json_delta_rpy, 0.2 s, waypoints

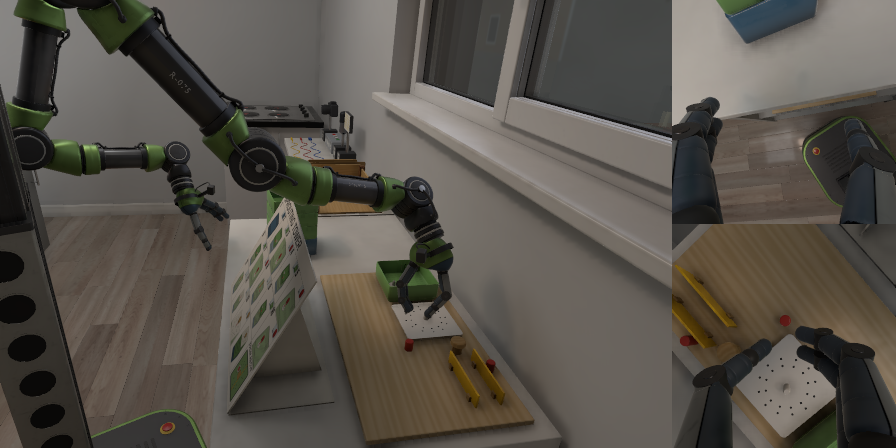R 578 -495 978, -35 -21 -91, -50 86 0, 25, tips 0 -22 146, 12 20 147, -12 21 147. L 360 131 947, 51 -19 -84, -60 -77 -19, 126, tips 0 75 145, 12 -74 147, -12 -74 147. Base. Camera -21 -1022 1513, 53 74 -41, 83 -56 5

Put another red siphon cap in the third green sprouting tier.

{"right": {"position": {"x": -5.4, "y": -3.2, "z": -11.1}, "thumb": {"thumb_x": 0.0, "thumb_y": -0.1, "thumb_z": 0.3}, "index": {"index_x": 0.0, "index_y": 0.6, "index_z": 0.0}, "middle": {"middle_x": 0.0, "middle_y": 0.1, "middle_z": -0.1}}, "left": {"position": {"x": 0.1, "y": -0.1, "z": 0.0}}, "base": {"forward": 0.0, "left": 0.1, "turn_left": 0.0}}
